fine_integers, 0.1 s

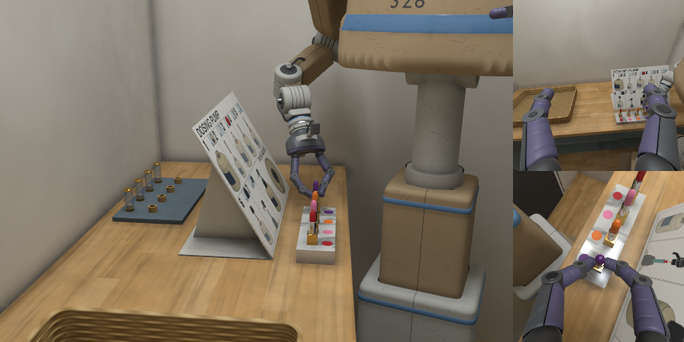R 124 -233 937, 45 41 -79, 67 -74 0, 9, tips 0 -12 145, 0 13 146. L 310 132 1329, 29 -95 -15, -96 -29 -3, 126, tips 0 75 146, 0 -74 147. Base. Camera 1201 169 1354, -85 -43 -30, -45 89 -1
12383,-23302,93695,-25807,-9994,-8860,884,0,-1218,14501,0,1326,14574,30959,13211,132929,15341,-11777,13577,12610,0,7457,14601,0,-7410,14652,0,0,0

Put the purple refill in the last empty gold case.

12358,-23359,92726,-25835,-9981,-8813,0,0,1430,13003,0,-2523,12125,30960,13210,132924,15348,-11783,13573,12610,0,7458,14600,0,-7410,14652,10,-4,4
